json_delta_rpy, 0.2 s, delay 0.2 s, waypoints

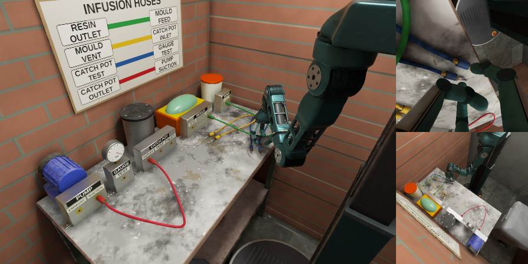R 313 -202 49, -13 31 -94, -53 78 32, 37, tips 0 30 106, 22 13 152, -22 13 152. Base. Camera -16 649 705, 53 -63 -57, -77 -64 0

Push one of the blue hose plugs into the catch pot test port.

{"arm": {"position": {"x": -2.4, "y": 0.4, "z": -35.0}, "rotation": {"roll": 8.4, "pitch": 9.3, "yaw": 0.3}, "thumb": {"thumb_x": 0.0, "thumb_y": -0.1, "thumb_z": 0.0}, "index": {"index_x": -0.2, "index_y": 0.1, "index_z": 0.0}, "middle": {"middle_x": 0.3, "middle_y": -0.4, "middle_z": 0.2}}, "base": {"forward": 0.3, "left": 0.0, "turn_left": 0.0}}
